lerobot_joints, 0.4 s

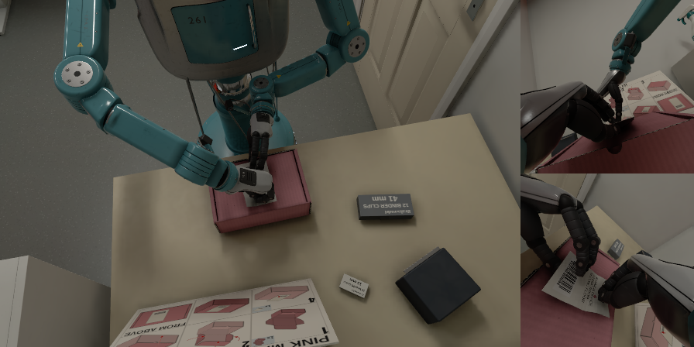R joints 89 11 -98 63 109 -46 -39, 554 33 97, 0 0 -100, 16 99 0, 0, tips 14 42 124, 20 50 125, 4 48 124. L joints 25 26 -70 110 -70 -63 111, 479 32 110, 80 -32 -50, -57 -20 -79, 17, tips 15 -29 125, 21 -61 125, 4 -62 125. Torso joints 290. Base. Camera 912 48 916, -45 0 -89, 15 99 -8
{"right_j1.pos": 89.0, "right_j2.pos": 11.3, "right_j3.pos": -98.4, "right_j4.pos": 63.5, "right_j5.pos": 109.1, "right_j6.pos": -45.6, "right_j7.pos": -38.9, "right_grip.pos": 0, "right_thumb_x.pos": 14.4, "right_thumb_y.pos": 42.4, "right_thumb_z.pos": 123.8, "right_index_x.pos": 19.5, "right_index_y.pos": 50.2, "right_index_z.pos": 125.0, "right_middle_x.pos": 3.9, "right_middle_y.pos": 47.9, "right_middle_z.pos": 123.9, "left_j1.pos": 24.6, "left_j2.pos": 25.6, "left_j3.pos": -69.5, "left_j4.pos": 110.0, "left_j5.pos": -69.9, "left_j6.pos": -62.6, "left_j7.pos": 110.9, "left_grip.pos": 18, "left_thumb_x.pos": 15.4, "left_thumb_y.pos": -29.2, "left_thumb_z.pos": 124.7, "left_index_x.pos": 20.9, "left_index_y.pos": -61.3, "left_index_z.pos": 125.3, "left_middle_x.pos": 4.3, "left_middle_y.pos": -61.9, "left_middle_z.pos": 125.3, "t1.pos": 290.0, "forward.pos": 0.0, "left.pos": 0.0, "turn_left.pos": 0.0}

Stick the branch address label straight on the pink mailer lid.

{"right_j1.pos": 88.3, "right_j2.pos": 11.0, "right_j3.pos": -98.5, "right_j4.pos": 62.7, "right_j5.pos": 109.0, "right_j6.pos": -45.3, "right_j7.pos": -39.6, "right_grip.pos": 0, "right_thumb_x.pos": 16.9, "right_thumb_y.pos": 57.9, "right_thumb_z.pos": 117.5, "right_index_x.pos": 19.4, "right_index_y.pos": 39.4, "right_index_z.pos": 120.3, "right_middle_x.pos": 4.4, "right_middle_y.pos": 45.4, "right_middle_z.pos": 122.4, "left_j1.pos": 21.8, "left_j2.pos": 30.1, "left_j3.pos": -67.3, "left_j4.pos": 124.9, "left_j5.pos": -55.1, "left_j6.pos": -66.8, "left_j7.pos": 98.2, "left_grip.pos": 31, "left_thumb_x.pos": 15.3, "left_thumb_y.pos": -22.2, "left_thumb_z.pos": 124.6, "left_index_x.pos": 20.9, "left_index_y.pos": -70.3, "left_index_z.pos": 125.3, "left_middle_x.pos": 4.3, "left_middle_y.pos": -70.3, "left_middle_z.pos": 125.7, "t1.pos": 289.6, "forward.pos": 0.0, "left.pos": 0.2, "turn_left.pos": 0.0}
